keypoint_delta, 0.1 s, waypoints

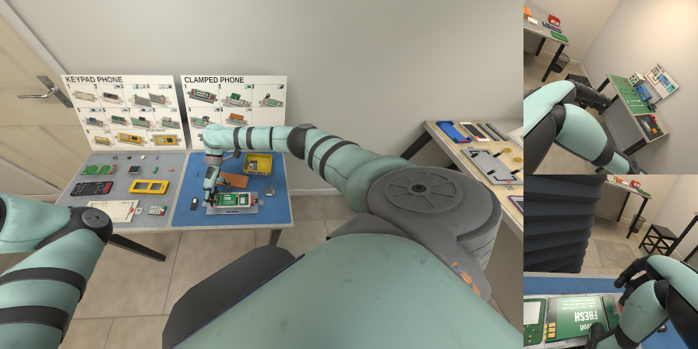R -130 552 290, 33 91 -26, -56 -3 -83, 33, tips 13 8 92, 13 71 93, 5 36 62. L -596 93 -34, -94 17 30, 26 -21 94, 81, tips 13 10 103, 18 -89 104, 3 -89 105. Base. Head -31 53. Camera 1459, 2 82 57, 100 -2 0

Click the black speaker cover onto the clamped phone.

R499500504497501489478501493t500500500i500501501m500500500 L500500500500500499500500500 E501500
